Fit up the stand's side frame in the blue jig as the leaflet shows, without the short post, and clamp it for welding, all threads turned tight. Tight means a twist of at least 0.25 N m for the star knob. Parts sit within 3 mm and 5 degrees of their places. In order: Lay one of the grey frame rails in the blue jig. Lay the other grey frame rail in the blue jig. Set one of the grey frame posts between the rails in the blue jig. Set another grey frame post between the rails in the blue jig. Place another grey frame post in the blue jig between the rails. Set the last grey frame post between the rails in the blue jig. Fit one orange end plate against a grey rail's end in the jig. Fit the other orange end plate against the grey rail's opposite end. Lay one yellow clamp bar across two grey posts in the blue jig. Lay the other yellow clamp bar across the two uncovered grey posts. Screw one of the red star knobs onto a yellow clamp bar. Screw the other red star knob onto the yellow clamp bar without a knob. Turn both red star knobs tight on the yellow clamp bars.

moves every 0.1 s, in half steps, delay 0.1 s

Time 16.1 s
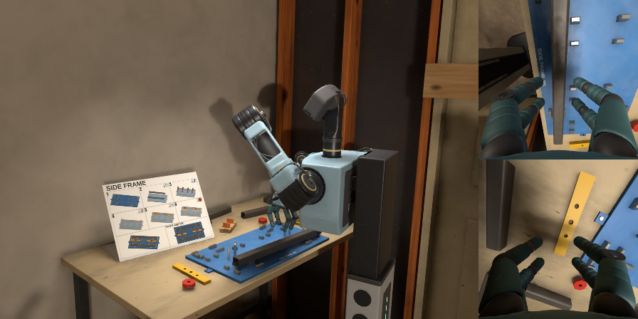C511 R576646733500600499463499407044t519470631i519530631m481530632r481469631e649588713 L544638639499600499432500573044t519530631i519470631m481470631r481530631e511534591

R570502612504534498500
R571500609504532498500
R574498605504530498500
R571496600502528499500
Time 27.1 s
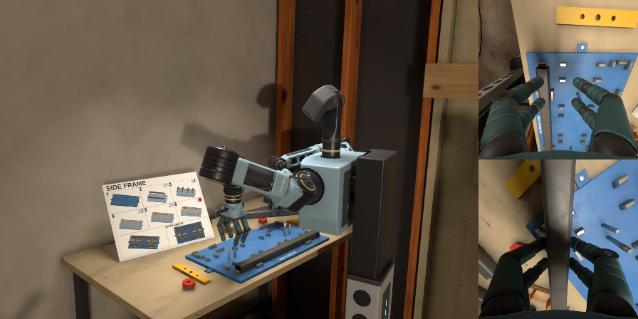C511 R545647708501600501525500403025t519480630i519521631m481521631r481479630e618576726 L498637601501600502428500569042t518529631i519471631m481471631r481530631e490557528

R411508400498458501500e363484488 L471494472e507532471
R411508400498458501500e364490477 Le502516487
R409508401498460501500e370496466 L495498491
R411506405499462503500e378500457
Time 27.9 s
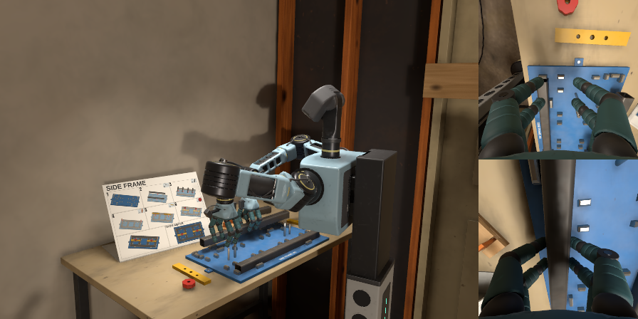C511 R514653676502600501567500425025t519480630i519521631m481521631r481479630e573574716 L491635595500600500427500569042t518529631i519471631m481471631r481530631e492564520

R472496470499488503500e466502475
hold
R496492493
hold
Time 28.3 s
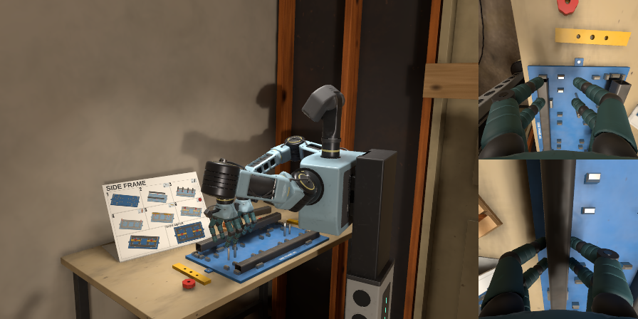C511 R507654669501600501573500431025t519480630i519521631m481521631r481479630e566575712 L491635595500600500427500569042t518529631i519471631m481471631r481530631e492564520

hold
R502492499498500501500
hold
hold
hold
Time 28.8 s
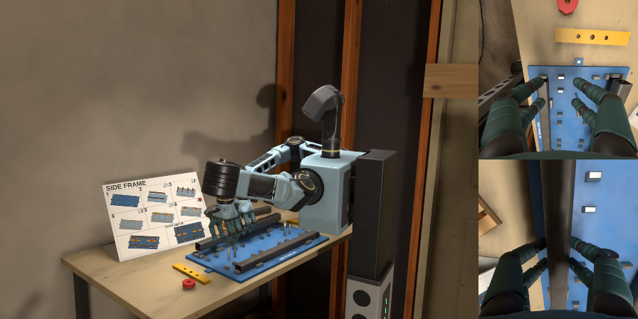C511 R507654669501600500573500431025t519480630i519521631m481521631r481479630e566575712 L491635595500600501427500569042t518529631i519471631m481471631r481530631e492564520

hold
R505490502 L504498500
R506490503
L505498502
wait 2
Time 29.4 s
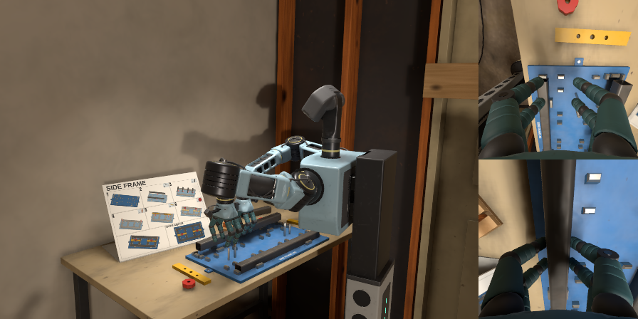C511 R507653669501600500573500431025t519480630i519521631m481521631r481479630e567575712 L491635595500600501427500569042t518529631i519471631m481471631r481530631e492564520

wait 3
L504498498
Rt500524489r500535480
hold
hold
R504492503
R506494506499500503500
R507498508
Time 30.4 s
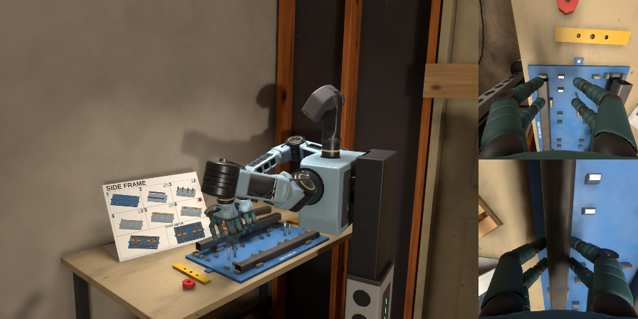C511 R507653670501600500573500432025t519480630i519521631m481521631r481479630e567575712 L492635595500600501427500569042t518529631i519471631m481471631r481530631e492564520

R507500505
R506502503
R504504500
R504504498
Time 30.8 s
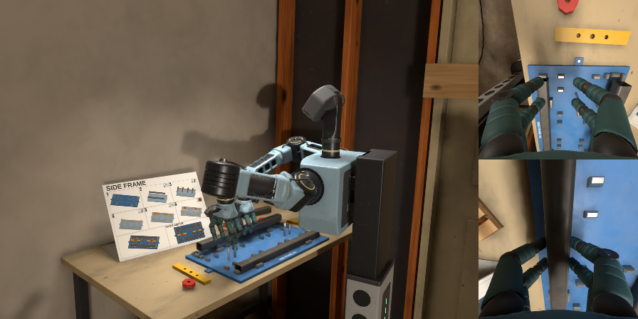C511 R508655671500600500573500432025t519480630i519521631m481521631r481479630e568575713 L492635595500600501427500569042t518529631i519471631m481471631r481530631e492564520

R504504498
R502504499
R503504501
R503504501
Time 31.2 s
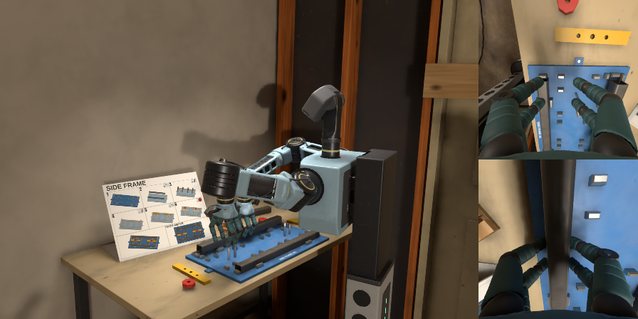C511 R508657671500600500573500431025t519480630i519521631m481521631r481479630e567577713 L491635595500600501427500569042t518529631i519471631m481471631r481530631e492564520

R504504500
R504504498
R502506499
hold
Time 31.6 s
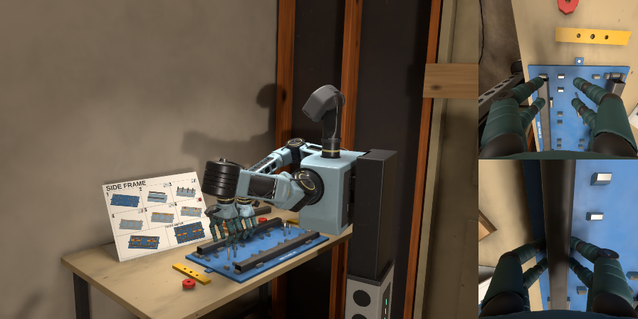C511 R508659671500600500573500432025t519480630i519521631m481521631r481479630e567578713 L492635595500600501427500569042t518529631i519471631m481471631r481530631e492564520

R502496499
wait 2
R503492501t500521492i500467484m500467484r500531484
R503498501t500509497i500485495m500485495r500514495
Rt500499500i500501500m500501500r500499500
R503494501t500497500i500503500m500503500r500497500
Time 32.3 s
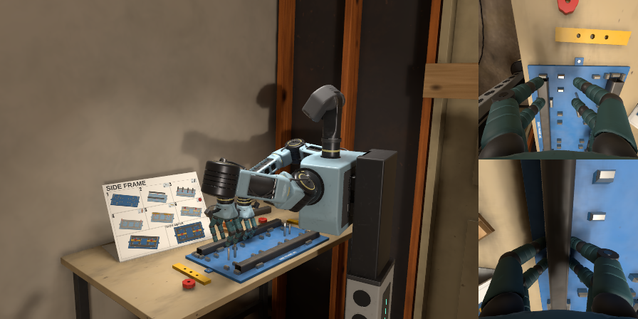C511 R508660671500600500573500432026t519480630i519521631m481521631r481479630e567578712 L492635595500600501427500569042t518529631i519471631m481471631r481530631e492564520

R503482501t500496500i500504500m500504500r500496500
R505468502t500495500i500505500m500506500r500495500
R520458516500496500500
R540454535500490500500m500503500
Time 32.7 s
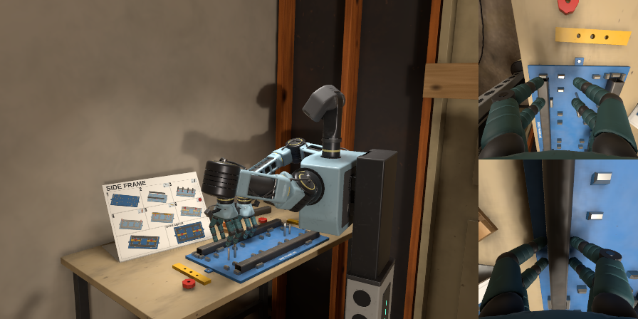C511 R508659671499600500573500432033t519476631i519525631m481525631r481476631e567577713 L492635595500600501427500569042t518529631i519471631m481471631r481530631e492564520

R563454561500480500500
R580458579500474500500t500498501i500502500m500501500r500498501
R590462590502468499500e614482545
R595468594501466497500t500498500m500501500r500498500
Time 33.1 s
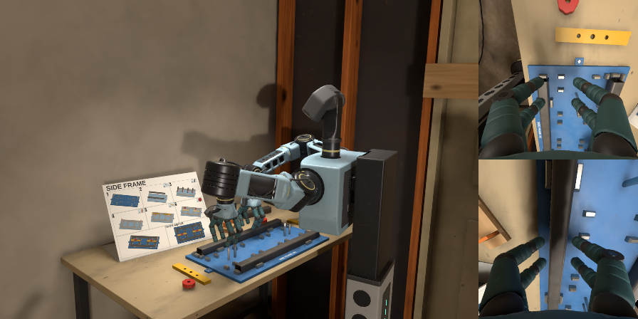C511 R517650680499600500579501439040t519472631i519528631m481528631r481472631e580573720 L492635595501600501427500569042t518529631i519471631m481471631r481530631e492564520

R595474594501462497500
R594478597501460497500
R594484597501456497500
R595488598501454497500
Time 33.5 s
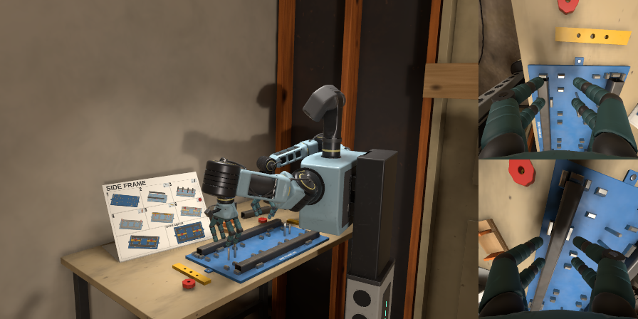C511 R531645695499600500590501455042t519471631i519529631m481529631r481471631e603573726 L492635595501600501427500569042t518529631i519471631m481471631r481530631e492564520

R595492598501452497500
R595496598502450499500
R593498599502446499500
R593502599502444499500
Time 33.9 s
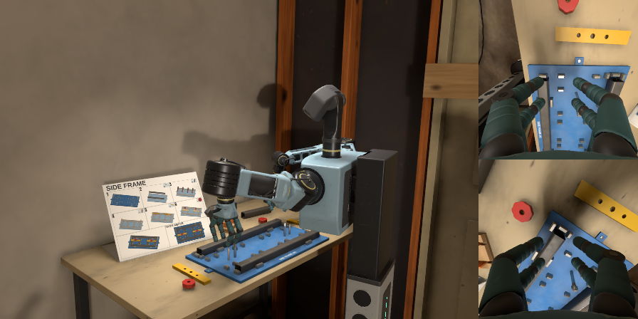C511 R550643715499600499599501486043t519471631i519529631m481529631r481471631e626579724 L492635595500600501427500569042t518529631i519471631m481471631r481530631e492564520

R593506599503440496500
R593508599503438496500
R593508599503436496500e558528464
R593506599502434499500
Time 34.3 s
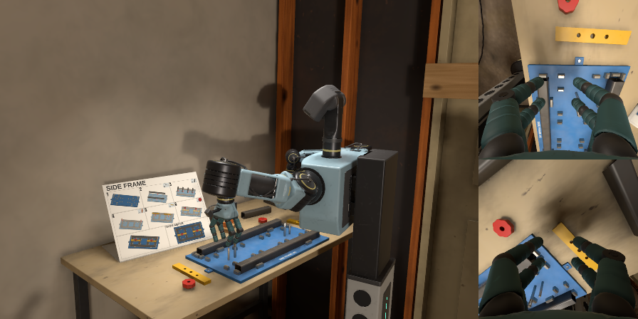C511 R566643732499600500597501522043t519471631i519529631m481529631r481470631e641584718 L492635595500600501427500569042t518529631i519471631m481471631r481530631e492564520

R591504596502434499500
R588502591502436499500
R576500579502446499500
R562498564502454499500
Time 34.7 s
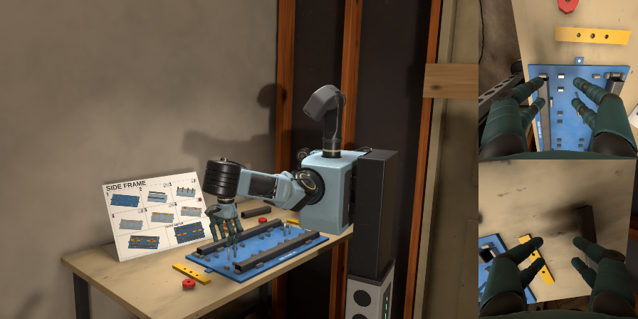C511 R582644750499600499581501558043t519471631i519529631m481529631r481470631e649588713 L492635595500600501427500569042t518529631i519471631m481471631r481530631e492564520

R545498544501468497500
R532498528503478496500
R517498514502488499500
R507498505
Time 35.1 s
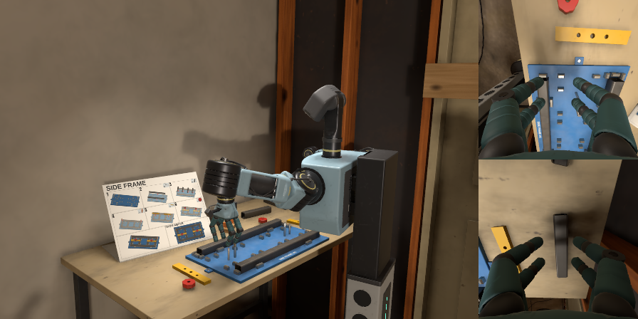C511 R591644759500600499566501575043t519471631i519529631m481529631r481470631e651588712 L492635595500600500427500569042t518529631i519471631m481471631r481530631e492564520

hold
hold
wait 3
R498498496
hold
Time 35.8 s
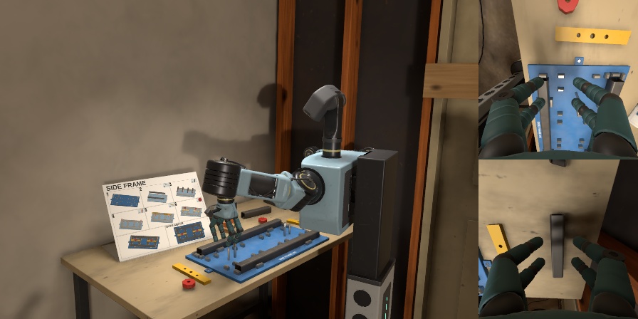C511 R591644760500600500564500577043t519471631i519529631m481529631r481470631e651588712 L492635595500600500427500569042t518529631i519471631m481471631r481530631e492564520

hold
hold
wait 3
R510512490
R521526480e516516484
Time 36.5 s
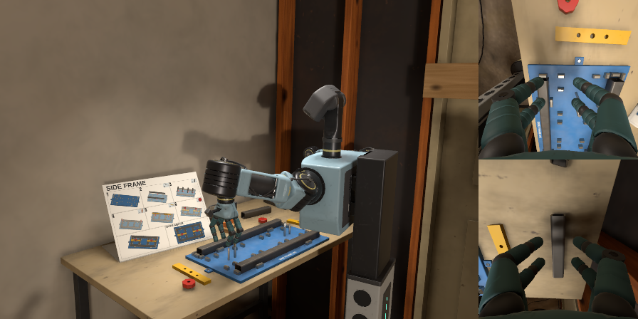C511 R591644760500600500564500577043t519471631i519529631m481529631r481470631e651588712 L492635595500600500427500569042t518529631i519471631m481471631r481530631e492564520

R534546470502502499500e527522474
R536560466e529520470
R530568472e523514476
R520566482t500505500i500495500m500495500r500505500
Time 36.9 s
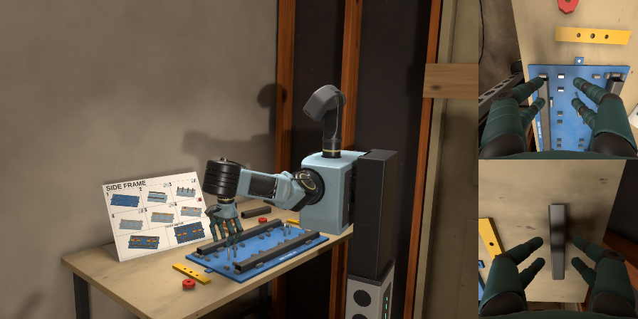C511 R596652756500600500565499576043t519471631i519529631m481529631r481470631e655591707 L492635595500600500427500569042t518529631i519471631m481471631r481530631e492564520

R509554491
R503538496i500495500m500495500
R501520497t500505500i500495500m500494500r500505500
Ri500495500m500495500r500505500
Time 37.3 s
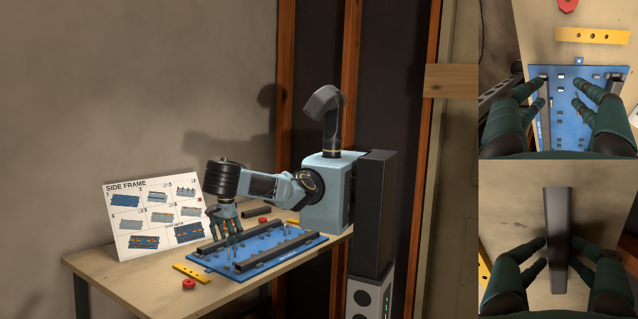C511 R598662754500600500565499576034t519475631i519525631m481525631r481474631e656592706 L492635595500600500427500569042t518529631i519471631m481471631r481530631e492564520

R501500497500500500500t500504500i500495500m500494500
Rt499500500i500499500m500498500r500501500
Rt500509497i500485495m500484494r500514495
Rt500519493i500472488m500471487r500528488
Rt500525489i500463480m500462479r500537481
R501496497
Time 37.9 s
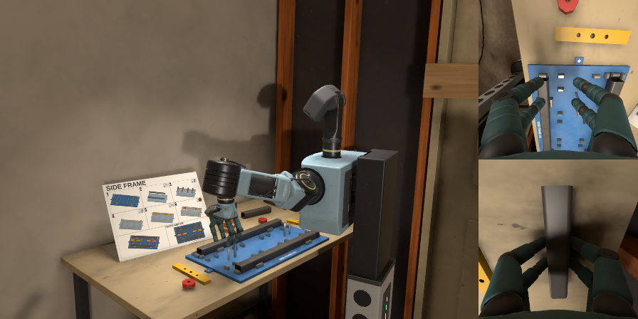C511 R598663754500600500565500576025t519479630i519521631m481521631r481479630e656592707 L492635595500600500427500569042t518529631i519471631m481471631r481530631e492564520

R501482497r500535481
R499466494
R483454477
R466450455
R444450428e496504502
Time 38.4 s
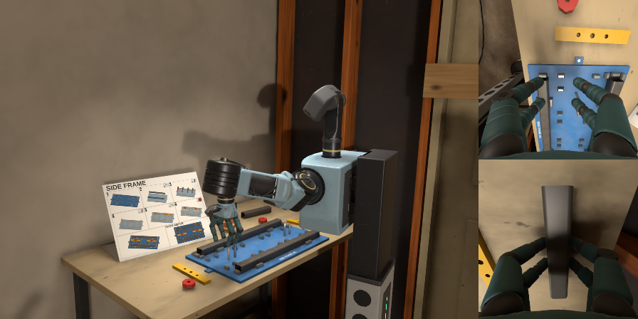C511 R597659753500600500565500576025t518479630i519521631m481521631r481479630e657591706 L492635596500600500427500569042t518529631i519471631m481471631r481530631e492564520

R430452410
R423454401
R423458396
R422460395
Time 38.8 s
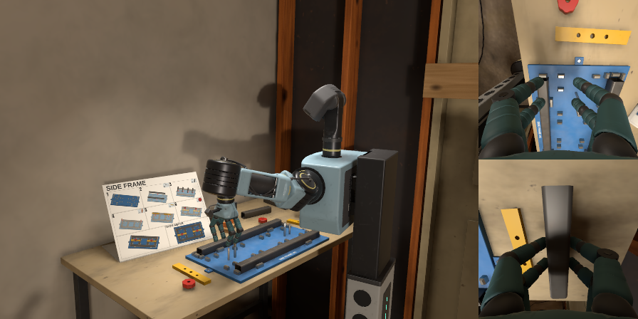C511 R588652741501600501565499576025t518479630i519521631m481521631r481479630e655591707 L492635595500600500427500569042t518529631i519471631m481471631r481530631e492563520

R421462393
R421464393498502501500
R422468392
R422472390498502501500
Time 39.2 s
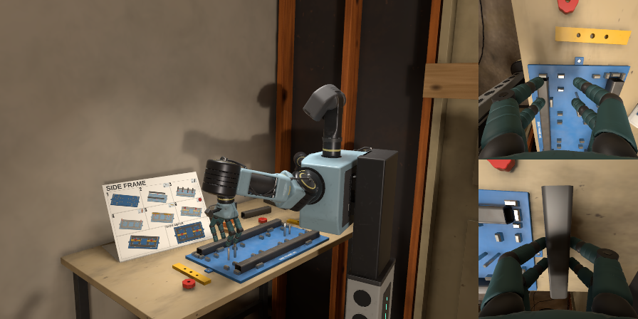C511 R572645721501600501565499576025t518479630i519521631m481521631r481479630e648587714 L492635595500600500427500569042t518529631i519471631m481471631r481530631e492563520

R421476388498502501500
R421480388e383448544
R422484387498502501500
R422490387498504501500
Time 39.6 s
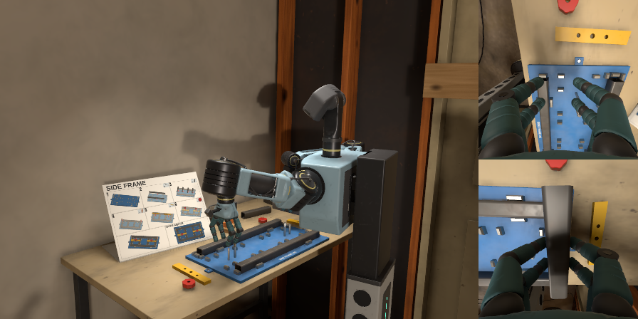C511 R557641702501600501566499575025t518479630i519521631m481521631r481479630e630580723 L492635595500600500427500569042t518529631i519471631m481471631r481530631e492564520

R424494387
R424500387498502501500
R422504387498502501500e346468477
R424510387498502501500e351476465
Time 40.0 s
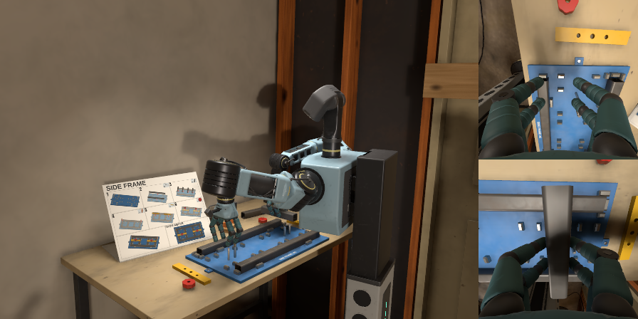C511 R545640685501600501567498574025t518479630i519521631m481521631r481479630e604571725 L492635595500600500427500569042t518529631i519471631m481471631r481530631e492564520

R424514387e354488450
R424518387498502501500e362498439
R423520389e373508431
R426522395e385516424
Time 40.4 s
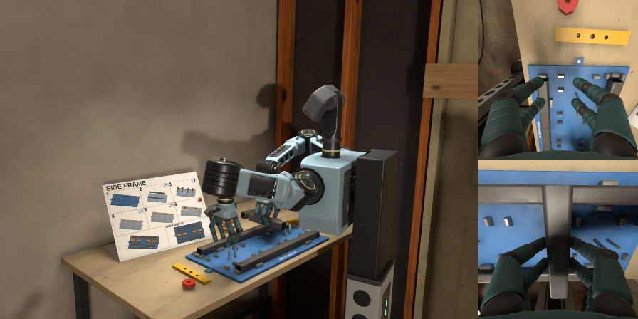C511 R530643663502600501568498573025t518479630i519521631m481521631r481479630e577568717 L492635595500600500427500569042t518529631i519471631m481471631r481530631e492564520

R432524401497502504500e403516423
R441522414e423516430
R453520430
R466514450499500503500
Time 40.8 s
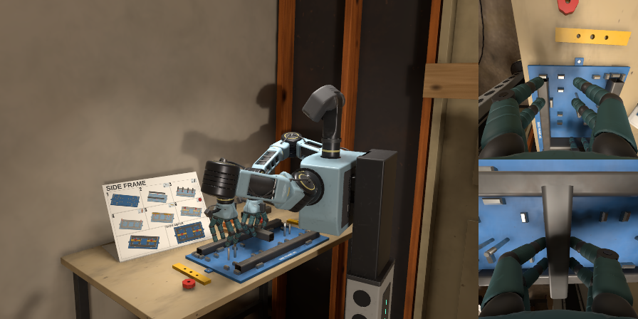C511 R518647647502600501569498573025t518479630i519521631m481521631r481479630e559570704 L491635595500600500427500569042t518529631i519471631m481471631r481530631e492564520

R478508469
R489502483
hold
hold
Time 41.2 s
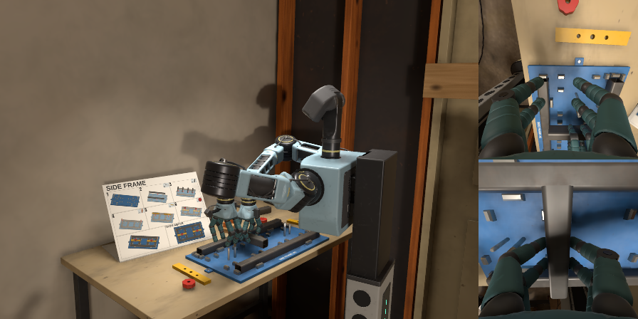C511 R512650638501600501569498573025t518479630i519521631m481521631r481479630e553572698 L492635595500600501427500569042t518529631i519471631m481471631r481530631e492564520

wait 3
R504498503
hold
hold
R504496503
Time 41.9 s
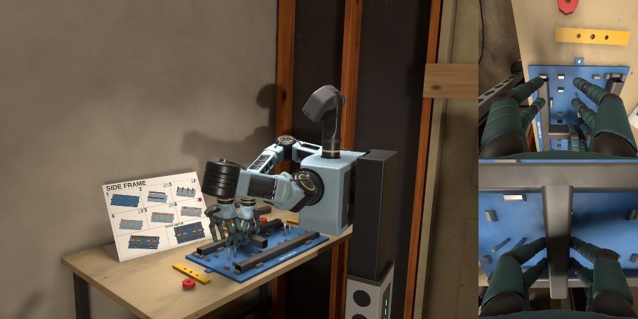C511 R512650638501600501569499573025t518479630i519521631m481521631r481479630e553573698 L492635595500600501427500569042t518529631i519471631m481471631r481530631e492564520

hold
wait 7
R504498498
R504502498
R502506499
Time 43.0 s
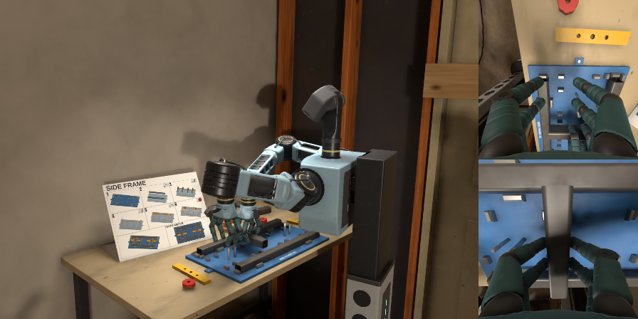C511 R512650638501600501569499573025t518479630i519521631m481521631r481479630e553573698 L492635595500600501427500569042t518529631i519471631m481471631r481530631e492564520

R502510499
R502510499498500501500
R503510501
R503510501t500522491i499464480m499463479r499535481
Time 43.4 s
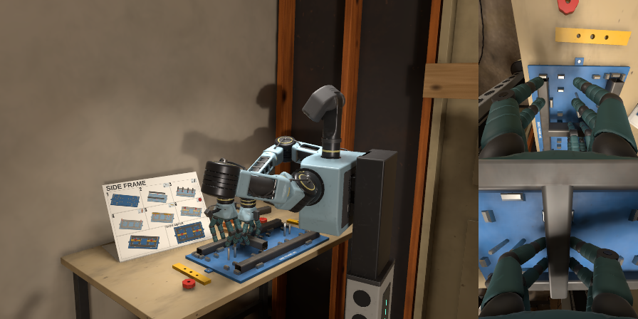C511 R512652638501600501569499573025t518479630i519521631m481521631r481479630e553574698 L492635595500600501427500569042t518529631i519471631m481471631r481530631e492564520

R503510501
R504508500
R504508500
R504508500
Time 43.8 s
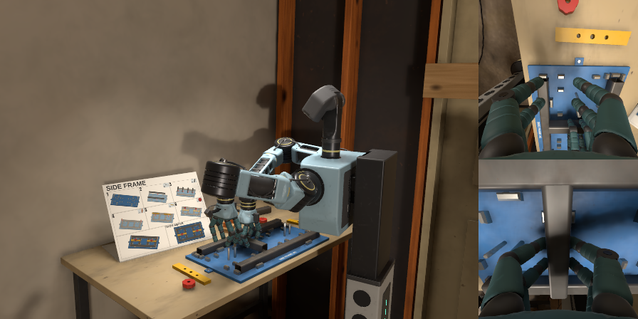C511 R512655638501600500569500573025t518479630i519521631m481521631r481479630e553575698 L492635595500600501427500569042t518529631i519471631m481471631r481530631e492564520

R504510500
R503510501
R503510501
R503510501
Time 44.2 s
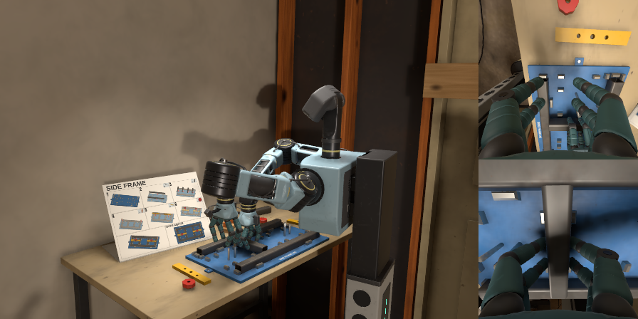C511 R512657638501600500569500573025t518479630i519521631m481521631r481479630e552576697 L492635595500600501427500569042t518529631i519471631m481471631r481530631e492564520

R503510501
R503510501
R503508501
R502506499
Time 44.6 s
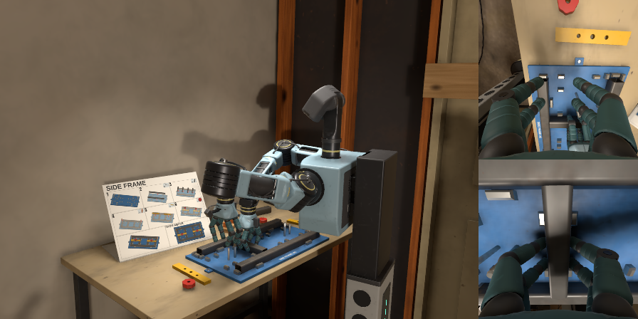C511 R512659638501600500569500573025t518479630i519521631m481521631r481479630e552577697 L492635595500600501427500569042t518529631i519471631m481471631r481530631e492564520

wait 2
Rt500518493i499470485m499469485r499529486
R503500501t500507498i500488496m500487496r500512496
R503498501t500499500i500501500m500501500r500499500
R503496501t500497500i500503500m500503500r500497500
R503484501t500496500i500504500m500504500r500496500
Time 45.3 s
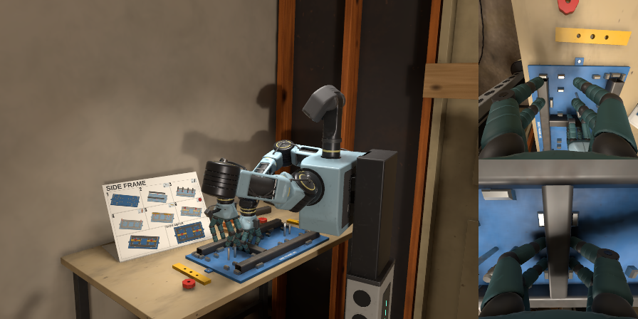C511 R512660638501600500569500573027t518478630i519522631m481522631r481478631e552578697 L492635595500600501427500569042t518529631i519471631m481471631r481530631e492564520

R501468502500502500500
R494448510501512502500t500499500
R483434523500526500500t500497500i500504500m500505500r500496500
R466430542500544500500t500496501i500504500
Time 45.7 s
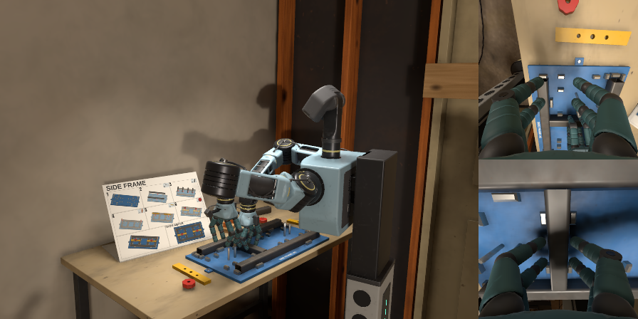C511 R511655638500600500570500571034t518475630i519525631m481525631r481475631e553575698 L492635595500600501427500569042t518529631i519471631m481471631r481530631e492564520

R451436556500554500500
R449450560500552500500r500498500
R457466551500544500500
R474480532502526499500
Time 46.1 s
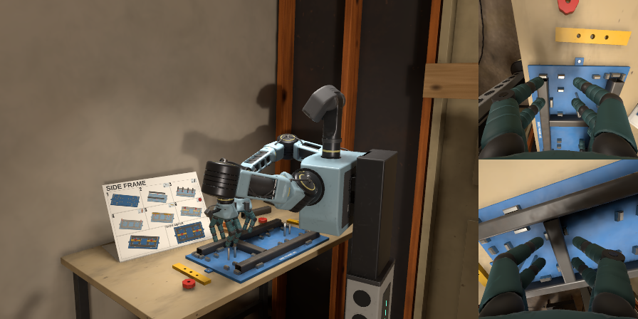C511 R504644647500600500588500548042t518471631i519529631m481529631r481471631e556571700 L492635595500600501427500569042t518529631i519471631m481471631r481530631e492564520

hold
hold
R503500501501500502500
hold
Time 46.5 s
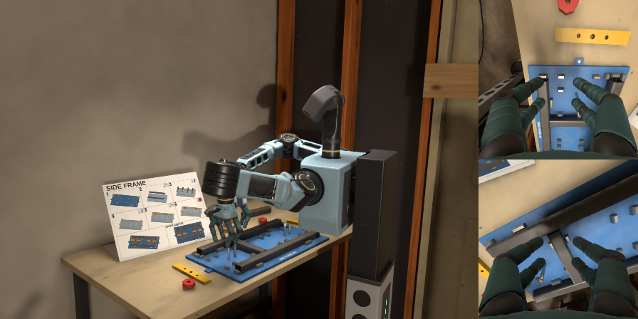C511 R500642651501600500593499537042t518471631i519529631m481529631r481471631e556570700 L492635595500600501427500569042t518529631i519471631m481471631r481530631e492564520

hold
B500500499
B503499493
B508497482
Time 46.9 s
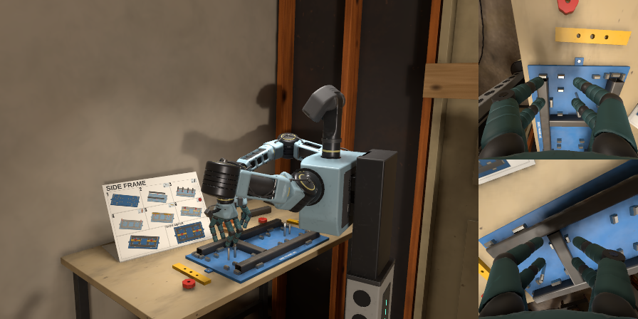C511 R500642651500600500593500537042t518471631i519529631m481529631r481471631e556570700 L492635595500600501427500569042t518529631i519471631m481471631r481530631e492564520

B514495469
B519493456
R501500506 B523492445
B526490437
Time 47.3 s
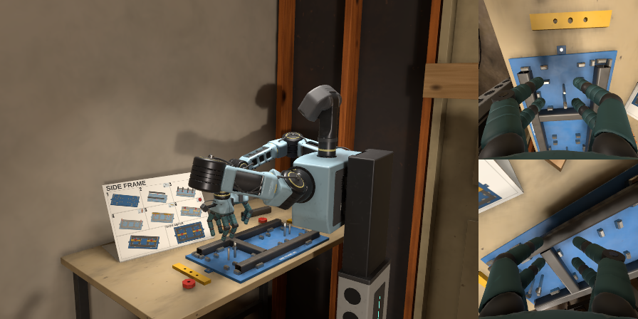C511 R502642663500600501596500529042t518471631i519529631m481529631r481471631e561570708 L488635608500600501434500575042t518529631i519471631m481471631r481530631e482564534

B529489431
B531488427
B531487425
B531487425
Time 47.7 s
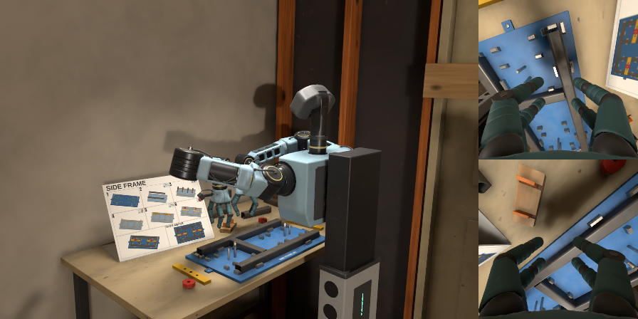C511 R510642695500600500600500506042t518471631i519529631m481529631r481471631e577570723 L485635645501600500453500588042t518529631i519471631m481471631r481530631e463564569

B530488428
B527490434
B524491443
B520492452
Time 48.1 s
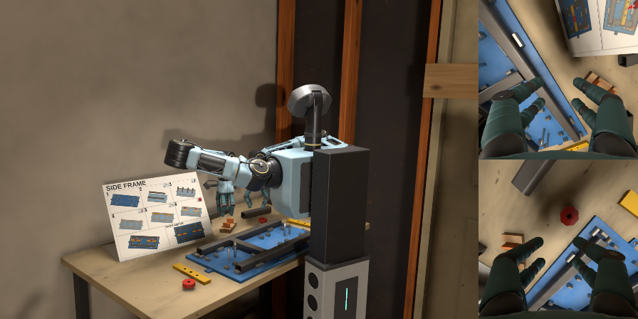C511 R525642721500600500599500485042t518471631i519529631m481529631r481471631e596570735 L489635678501600500472500596042t518529631i519471631m481471631r481530631e452564608

B516494463
B510496476
B505499489
hold
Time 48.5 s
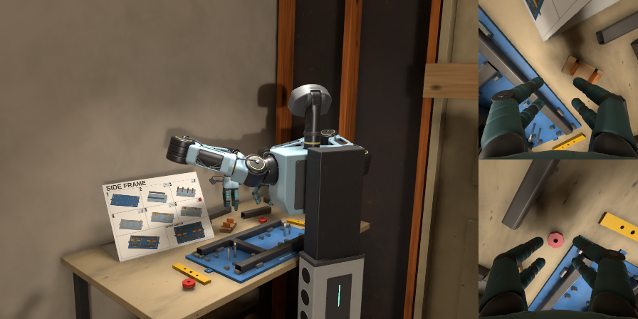C511 R534642733500600500597500476042t518471631i519529631m481529631r481471631e608570739 L494635693501600500482500598042t518529631i519471631m481471631r481530631e450564631

hold
hold
hold
hold
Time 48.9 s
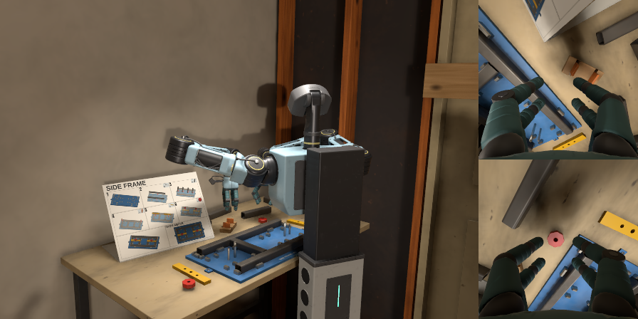C511 R533642732501600500597500476042t518471631i519529631m481529631r481471631e608570739 L493635692501600500482500598042t518529631i519471631m481471631r481530631e449564631

hold
hold
hold
R501500518500512500500 L495502521500490500500
